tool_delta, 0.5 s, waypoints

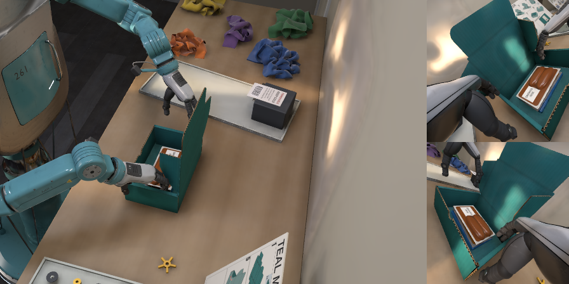R -118 957 740, 4 98 19, 98 -8 18, 79, tips 15 1 124, 21 96 125, 4 93 125. L -36 912 974, -3 99 -13, -83 5 55, 77, tips 16 -2 125, 21 -93 126, 4 -94 125. Base. Camera 1883, 5 72 69, 100 -7 0

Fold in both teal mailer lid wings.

R501500500499499510499t500500500i500497501m501501500 L437473465501515468489t500496500i500506500m500506500
